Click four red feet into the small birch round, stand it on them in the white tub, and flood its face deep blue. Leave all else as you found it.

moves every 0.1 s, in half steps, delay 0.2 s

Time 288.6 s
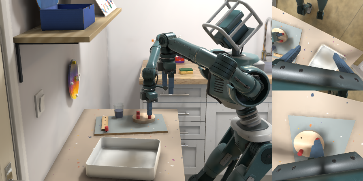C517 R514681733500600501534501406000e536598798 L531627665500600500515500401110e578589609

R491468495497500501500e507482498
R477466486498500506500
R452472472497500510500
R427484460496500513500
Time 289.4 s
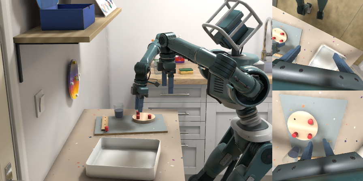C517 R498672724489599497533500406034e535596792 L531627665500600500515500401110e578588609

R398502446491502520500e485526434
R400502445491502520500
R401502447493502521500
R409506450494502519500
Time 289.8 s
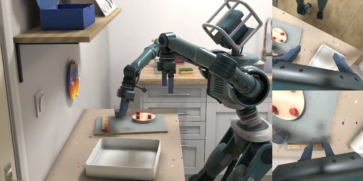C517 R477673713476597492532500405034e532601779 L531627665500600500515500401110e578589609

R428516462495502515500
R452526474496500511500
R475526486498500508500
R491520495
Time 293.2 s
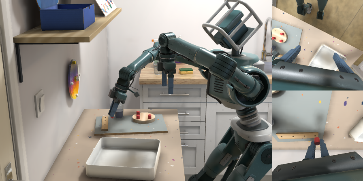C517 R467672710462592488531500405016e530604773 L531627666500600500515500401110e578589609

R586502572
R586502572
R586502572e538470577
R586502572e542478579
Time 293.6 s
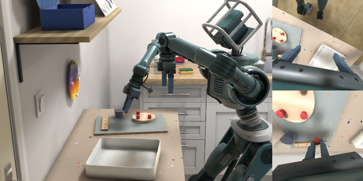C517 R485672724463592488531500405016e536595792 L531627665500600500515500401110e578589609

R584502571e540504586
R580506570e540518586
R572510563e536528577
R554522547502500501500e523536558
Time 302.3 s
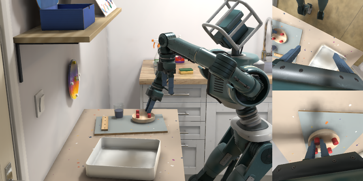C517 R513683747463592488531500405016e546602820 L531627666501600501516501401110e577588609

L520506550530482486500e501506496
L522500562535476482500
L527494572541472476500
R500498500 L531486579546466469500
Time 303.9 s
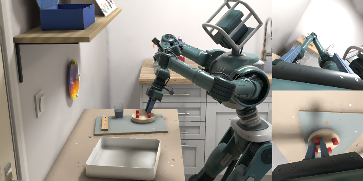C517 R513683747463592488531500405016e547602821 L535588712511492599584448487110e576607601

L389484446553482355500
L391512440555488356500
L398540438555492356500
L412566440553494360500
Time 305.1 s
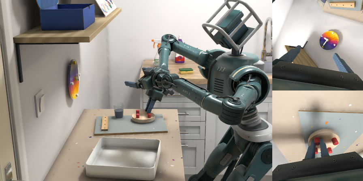C517 R513683747463592488531500405016e547602821 L495619686433513573438544436110e584627594

L549566503526500418500
L551552504523500430500
L549542505518500438500
L544534506515500448500e507510498
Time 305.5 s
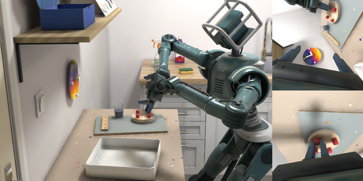C517 R513683747463592488531500405016e547602821 L505635686448534578481584450110e587631592

L535524503511502459500e504512499
L527516502507502471500e502510501
L518508502504500482500
L510506501503500490500
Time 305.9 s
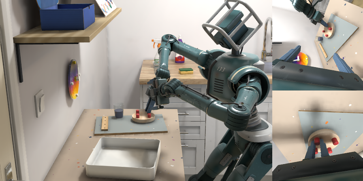C517 R513683747463592488531500405016e547602821 L513641687461542582512590459110e589633591

hold
hold
hold
R502486501 L499498502499500502460
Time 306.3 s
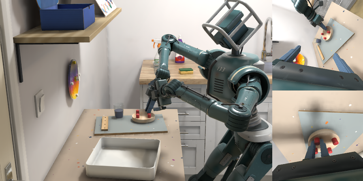C517 R513683747463592488531500405016e547602821 L515642687464543583518590461110e589633591

R503472499497500501500 L500498500499500502460
R500454494496498501500 L500500500500500500460
R498444487494496500500 L500500500500500500460
R494442473488488498500e515480507 L500500500500500500461
R493446458480482498500
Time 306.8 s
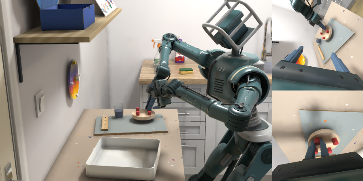C517 R513678746463592487531499405016e548600822 L515642687464543583517590460089e589633591

R488448446474478496500
R490452440472474495500
R489452438472474495500
R490454438472474495500
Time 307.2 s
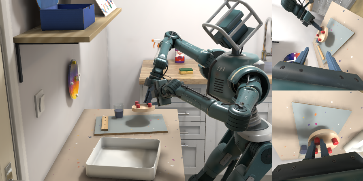C517 R511667739468590472541487410016e550598823 L515642687464543583517590460053e589633591

R492454441472474495500
R492456445472476495500
R493464458478482497500
R496476473486488498500
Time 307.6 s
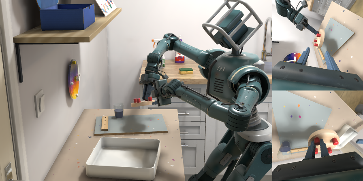C517 R509658726479584450556468424016e548602822 L515642687464543583517590460050e589633591

R498488487
hold
hold
hold
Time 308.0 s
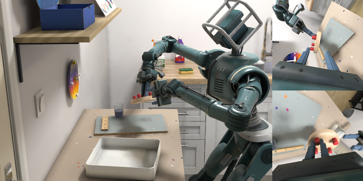C517 R508652719486578439562459433016e546604821 L515642687464543583517590460050e589633591

L494504511
L488510524
R500498500 L480516538
L475520545500502500483
L475520545
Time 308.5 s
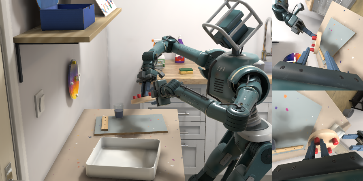C517 R508652719486578439562460433016e546604821 L514643689464543583517590460050e587634592

L480518538
L487514527
L492510518
L495506509
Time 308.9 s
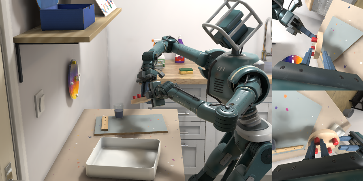C517 R508652719486578439562460433016e546604821 L509647698465543583517590460033e579636597

R500498500498500499500
hold
L502498501500500500467
hold
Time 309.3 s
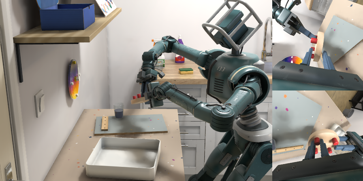C517 R508652719486578439562459433016e546604821 L508648701465543583517590460033e577636599

hold
L500500500
hold
hold
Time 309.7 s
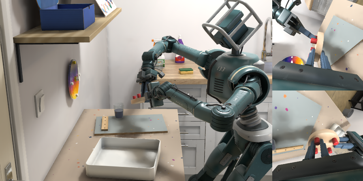C517 R508652719486578439562459433016e546604821 L508648701465543583517590460018e577636599

hold
hold
R502500501500498500520
hold
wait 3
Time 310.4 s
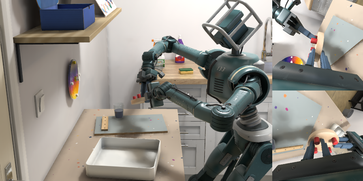C517 R508652719486578439563459434027e546605821 L508649701465544583517590460017e577636599

hold
R501496503
R501488509
R504474520e518488516
R507462536
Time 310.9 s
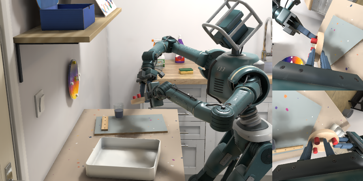C517 R508652720486578439563459434036e546605821 L508648701465544583517590460017e576636599

R509458556504502499540 L499498496499500504500
R506466573509506497540 L497498489493500508500
R502480593516508497540 L491498474482500515500
R499494607521510494540e547504544 L488500458471502526500
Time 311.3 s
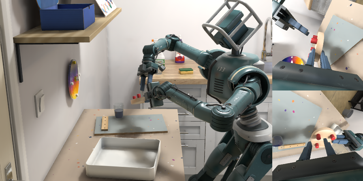C517 R509644728486579440562460432044e551603826 L508648700464544582516590459017e577636599

R499500615521512492540e548504541 L482498444461504536500
R498502619523514493540 L480498433455506542500
R497502621523512493534 L477496428449506547500
R498502619525512493500 L476494425447504548500e526474483
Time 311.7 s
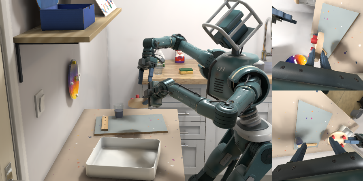C517 R509643750485587453555467423080e561604835 L505648690456554571497579439017e579632597

R498500619525512493500 L476492423446504550500e531476483
R499500615523512495500 L476492423447506548500e533486483
R499500601520512496500 L474492422445506546500e530490484
R500502573516508497500 L474494424445508541500e528490486
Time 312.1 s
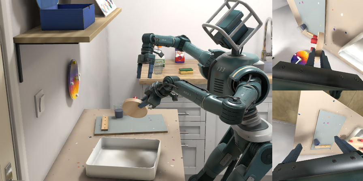C517 R509643775486594469547479414110e569607841 L500647675438560551473544415017e584627593

R499502542509504497500 L474500424443510534500
R498500518 L470506423440512525500
R499500504 L468516424438512511500
L464522423434514504500
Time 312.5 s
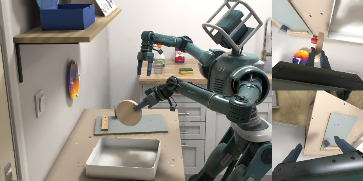C517 R509643788487597478542485411110e573609844 L495647659425558531460498408017e590625591

L464524423431514499500
L464524421430514496500
L462520423428514494500e475482513
L462522423428514494500e472484516
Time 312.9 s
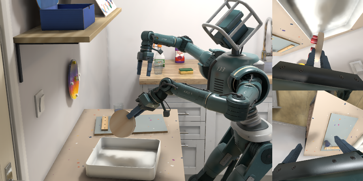C517 R509643788487597478542485411110e573609844 L487652643426567509452456424017e588623592

L463518425432514497500e477488514
L469516433442512498500
L477510448454510498500
L485510468469506498500
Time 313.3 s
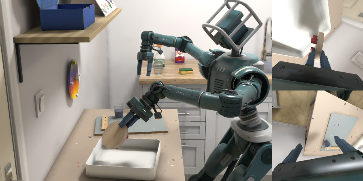C517 R509643788487597478542485411110e573610844 L479656627428567482443429459017e582621595

L493504483484502499500
L496500492492500499500
hold
L499498502
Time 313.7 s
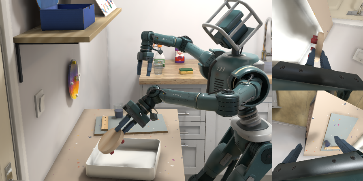C517 R509643788487597478542485411110e573609844 L477658620429564472440423476017e580621596

hold
hold
L502510501
L502524501
L500540500
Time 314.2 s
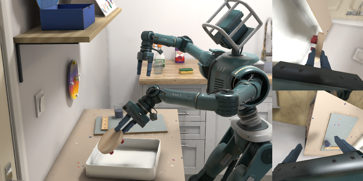C517 R509643788487597478542485411110e573609844 L476658620429564471440423476017e580620596

L498550499
L498552499
L500548500
L500534500
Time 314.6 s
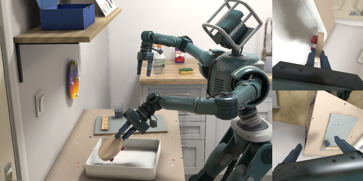C517 R509643788487597478542485411110e573609844 L476667620429564471441423476017e579624596

L502524501
L501514498
L500508500
L500506500
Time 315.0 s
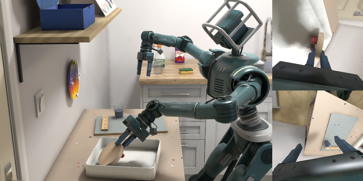C517 R509643788487597478542485411110e573609844 L476674620429564471441423477017e579627597

hold
hold
L500506500501502498510
hold
